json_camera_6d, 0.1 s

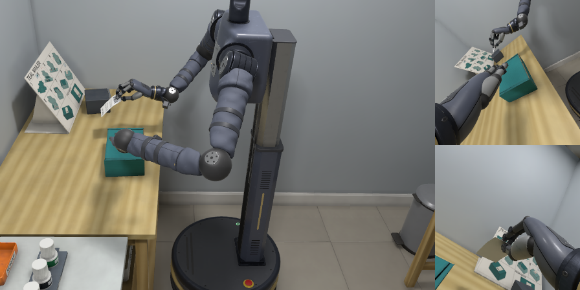R -418 -203 1898, -90 43 6, -38 -72 -58, 0, tips 15 39 123, 24 50 124, 6 51 124, -10 43 56, -22 42 51. L -319 45 1604, -12 70 71, 23 71 -66, 29, tips 56 -104 75, 27 -143 97, 4 -153 102, -17 -145 97, -39 -121 88. Base. Camera 1880, 7 -84 -54
{"right": {"position": [-0.418, -0.203, 1.898], "rotation": [0.200, 0.546, -0.814, -0.383, -0.721, -0.577], "gripper": 0.000, "thumb": [0.015, 0.039, 0.123], "index": [0.024, 0.050, 0.124], "middle": [0.006, 0.051, 0.124], "ring": [-0.010, 0.043, 0.056], "little": [-0.022, 0.042, 0.051]}, "left": {"position": [-0.319, 0.045, 1.604], "rotation": [0.966, -0.081, 0.246, 0.228, 0.714, -0.662], "gripper": 0.029, "thumb": [0.056, -0.104, 0.075], "index": [0.027, -0.143, 0.097], "middle": [0.004, -0.153, 0.102], "ring": [-0.017, -0.145, 0.097], "little": [-0.039, -0.121, 0.088]}, "base": [0.000, 0.000, 0.000]}

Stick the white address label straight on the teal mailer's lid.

{"right": {"position": [-0.397, -0.175, 1.858], "rotation": [0.183, 0.541, -0.821, -0.371, -0.735, -0.567], "gripper": 0.000, "thumb": [0.017, 0.051, 0.119], "index": [0.021, 0.044, 0.122], "middle": [0.005, 0.044, 0.121], "ring": [-0.010, 0.043, 0.056], "little": [-0.022, 0.042, 0.051]}, "left": {"position": [-0.319, 0.045, 1.604], "rotation": [0.966, -0.081, 0.246, 0.228, 0.715, -0.661], "gripper": 0.030, "thumb": [0.056, -0.104, 0.075], "index": [0.027, -0.143, 0.096], "middle": [0.004, -0.153, 0.102], "ring": [-0.018, -0.144, 0.098], "little": [-0.040, -0.122, 0.086]}, "base": [0.000, 0.000, 0.000]}
